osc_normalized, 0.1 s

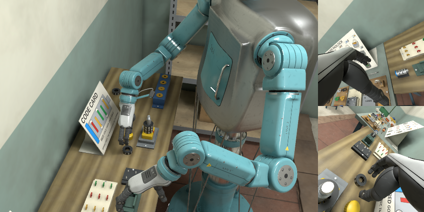R 424 -32 860, 0 0 -100, 44 90 0, 50, tips 15 14 125, 21 79 126, 4 79 125. L 457 397 1029, 0 0 -100, -100 0 0, 96, tips 15 12 123, 21 -106 124, 4 -106 125. Base. Camera 589 965 1833, -21 -75 -63, -97 24 5

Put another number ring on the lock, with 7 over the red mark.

[0.007, 0.032, -0.034, -0.003, -0.001, 0.008, -0.05, 0.000, 0.000, 0.000, 0.000, 0.000, 0.000, 0.000, 0.000, 0.000, 0.000, 0.000, 0.000, 0.000, 0.000, 0.000, -1.00, 0.000, 0.000, 0.000, 0.000, 0.000, 0.000, 0.000, 0.000, 0.000, 0.000, 0.000, 0.000]
